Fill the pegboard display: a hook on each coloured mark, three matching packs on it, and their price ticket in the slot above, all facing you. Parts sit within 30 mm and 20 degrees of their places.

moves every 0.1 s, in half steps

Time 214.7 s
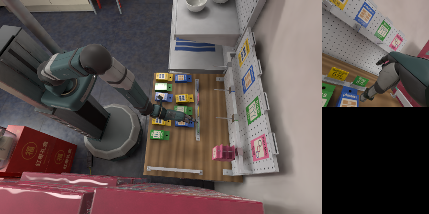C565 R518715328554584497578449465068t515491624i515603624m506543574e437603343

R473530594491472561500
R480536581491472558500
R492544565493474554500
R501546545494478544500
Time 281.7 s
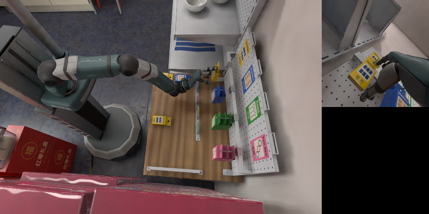C565 R557700385599510498510402518068t515491624i515603624m507544574e451650371

hold
hold
hold
R497500500
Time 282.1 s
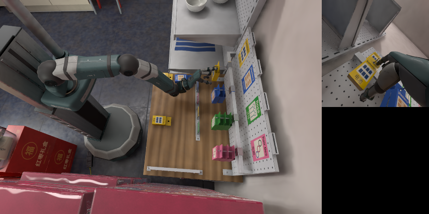C565 R557700385599510498510402518068t515491624i515603624m507544574e451650371

R484500501
R469500502
R450498503
R436500505500498503500
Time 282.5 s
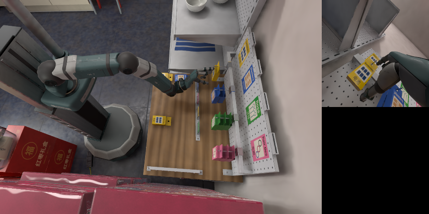C565 R552700385599510499510402518068t515491624i515603624m507544574e451646372

R426508515506492519500
R419516521513486534500
R410520527518484549500
R404524530519484556500
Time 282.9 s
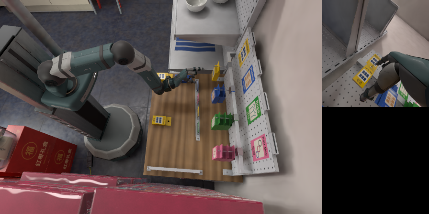C565 R535704389595530508529405513068t515491624i515603624m507544574e449630374

R401526532519486559500
R401528535521488560500
R401528535521490560500
R401528535519492561500
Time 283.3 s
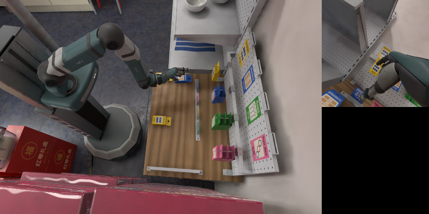C565 R514710397574564522564424504068t515491624i515603624m507544574e442612377

R401530535516496561500
R401530535515498563500
R404532535512500563500
R413536535511502561500
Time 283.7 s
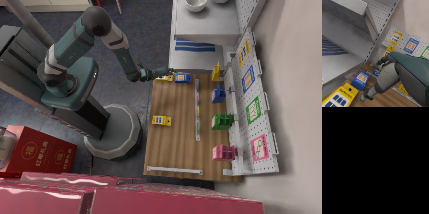C565 R495716403545584530588453499068t515491624i515603624m507544574e434598381

R440544529508506558500
R470548520505510553500
R490542512503510538500
R498532507502508526500
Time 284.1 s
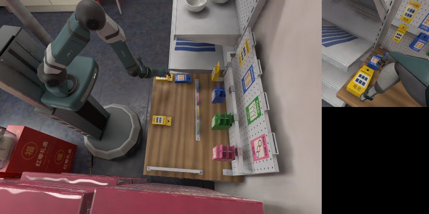C565 R483727408510593534599492492068t515491624i515603624m507544574e431595383

R501516501500504514500
hold
hold
hold
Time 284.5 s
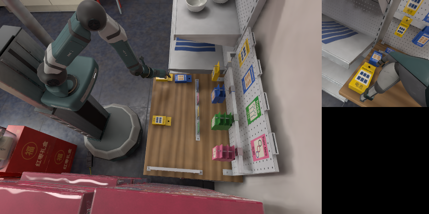C565 R483729409505594534599498490068t515491624i515603624m507544574e431596384

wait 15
R500504503t500501501i500499501
R500516508500498500500t500508501i500492501
R502530514i500492501
R502536514500498500500t500506500i500497500
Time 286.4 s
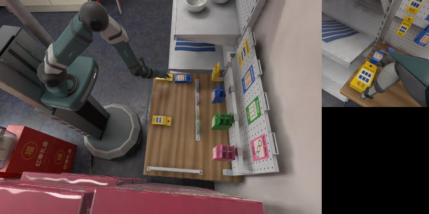C565 R483732410505594534600498491057t515497625i515594627m507544574e433599385

R500534511500498500500t500503500
R500524506t500504500i500505498
R500514503t500505500i500509498
Rt500501500i500507498
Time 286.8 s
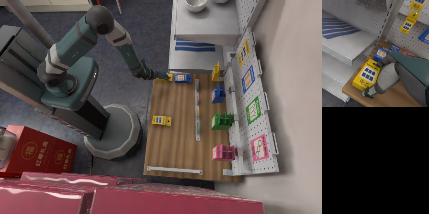C565 R483737412504594534600498492055t515499624i515594627m507544574e435603387

R500504500t500504501i500501500m500500499
Rt500506501i500496501m500500497
hold
Rm500500497
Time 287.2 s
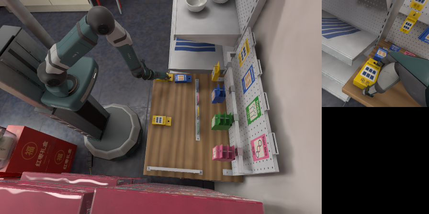C565 R483738412504594534600498492053t515503625i515597626m507544571e436604387

Ri500497501m500500497
Rm500500497
Rm500500497
Rt500503500
Rt500501500i500499500m500500501
Rt500499500i500501500
Rt500497500i500503499
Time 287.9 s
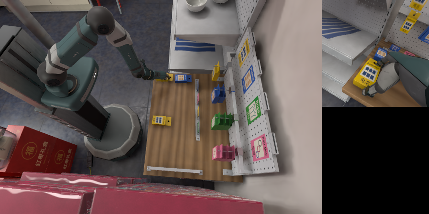C565 R483738412505594534600498492054t515502625i515597626m507544569e436604387

Rt500497500i500503499
hold
hold
Ri500501500
Ri500501500
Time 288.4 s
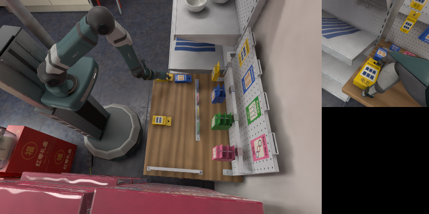C565 R483738412504594534600498492058t515499625i515600625m507544569e436604387

hold
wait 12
Ri500499500
hold
hold
